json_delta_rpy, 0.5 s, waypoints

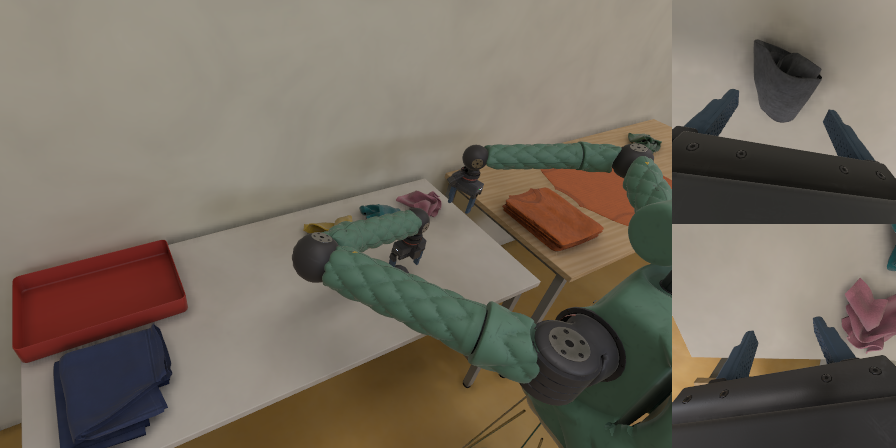R 790 -193 1009, 0 1 -100, 97 25 0, 69. L 693 104 890, 0 0 -100, 7 -100 0, 106. Base. Camera -117 912 1990, 65 -41 -65, -47 -88 9

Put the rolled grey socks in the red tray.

{"right": {"position": {"x": 4.0, "y": -5.4, "z": 1.8}, "rotation": {"roll": 0.0, "pitch": 0.0, "yaw": -3.6}}, "left": {"position": {"x": 0.2, "y": 1.0, "z": -7.5}, "rotation": {"roll": -0.1, "pitch": -0.1, "yaw": 0.0}}, "base": {"forward": -0.2, "left": -0.6, "turn_left": 0.0}}
